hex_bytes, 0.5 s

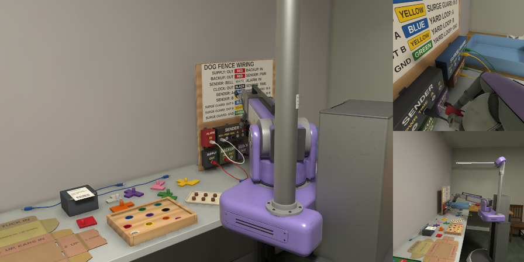R 222 394 1767, -45 82 37, 78 15 61, 0, tips 16 38 122, 16 60 122, 7 33 70, -8 28 64, -17 31 57. Base. Camera 626, -1 22 97, 100 3 0

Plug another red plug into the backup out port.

5DF786D258108017EDFFF8027DA8187FE82980C800800800800800800800800800800800800
